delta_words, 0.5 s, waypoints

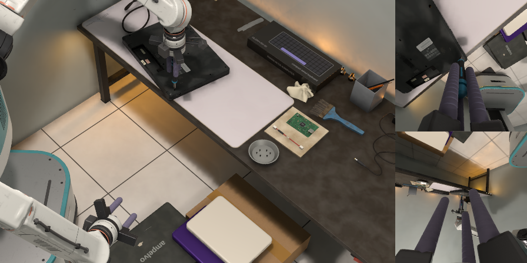R -162 1422 860, 23 57 79, -70 66 -27, 48. L -37 1455 1413, 0 100 0, 26 0 -97, 17. Camera 1582, 2 78 62, 100 -3 0

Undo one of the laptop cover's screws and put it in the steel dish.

R right 0 L down 2 ccw 13 close 17
